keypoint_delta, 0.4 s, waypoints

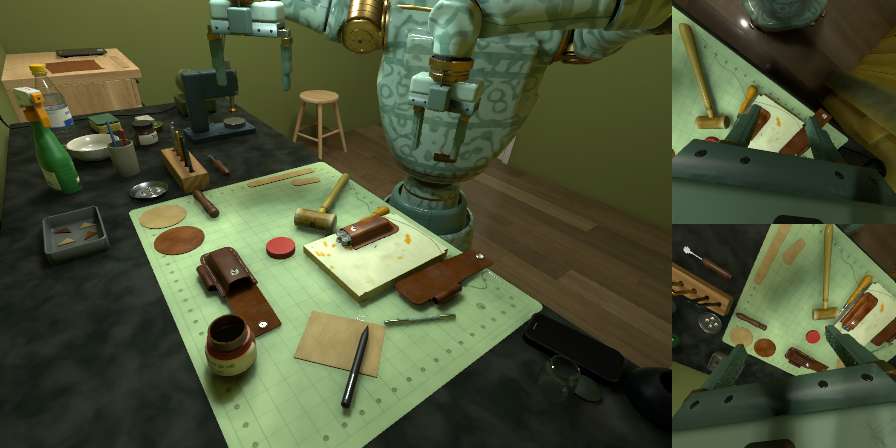R -142 155 680, 0 100 0, 99 0 -17, 110. L 190 251 631, 0 100 1, 86 0 -51, 64. Camera 421, 2 56 83, 100 -3 0

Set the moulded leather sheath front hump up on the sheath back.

R500500500 L390588437475501473520500523
